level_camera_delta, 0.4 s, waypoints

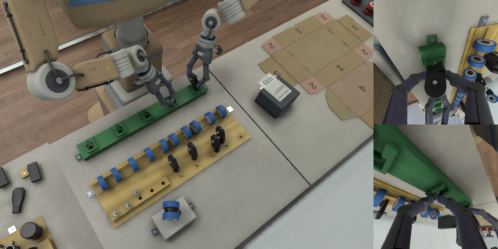R 26 897 577, 56 82 -9, 16 0 99, 3, tips 0 -10 146, 0 10 146. L 112 885 653, -15 88 -45, 54 -30 -78, 31, tips 0 25 144, 0 -24 145. Base. Camera 942, 8 88 47, 100 -9 0

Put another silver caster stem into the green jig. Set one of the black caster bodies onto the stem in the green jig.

R500500500500500500497t500510495i500486493 L503517501505501513485t500469487i500543477 B500500500
